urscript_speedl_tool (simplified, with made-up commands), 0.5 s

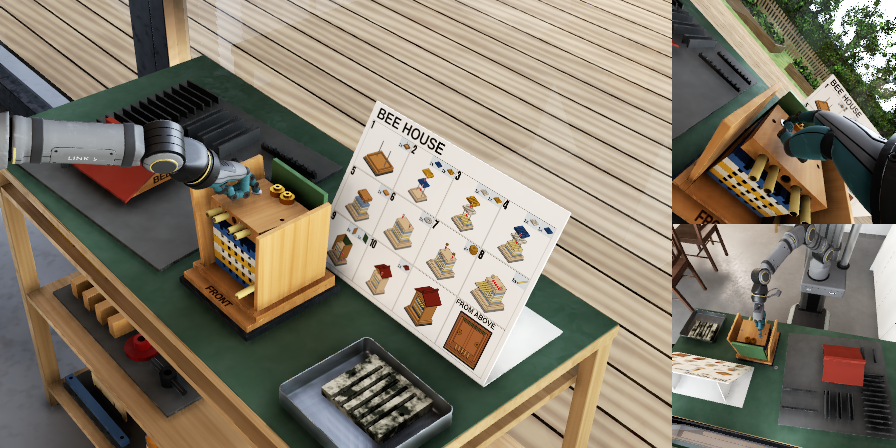R -158 963 1313, 8 99 7, 76 -11 64, 0, tips 28 66 79, 25 93 102, 5 34 53. Base. Camera 1131, 0 60 80, 100 -1 0

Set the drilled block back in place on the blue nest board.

speedl(in_tool([-0.044, -0.039, -0.008, 0.00, 0.00, 0.00]), a=5)
rq_move(255)
set_thumb([0.000, 0.000, 0.000])
set_index([0.000, 0.000, 0.000])
set_middle([0.000, 0.000, 0.000])
set_base([0.000, 0.000, 0.000])
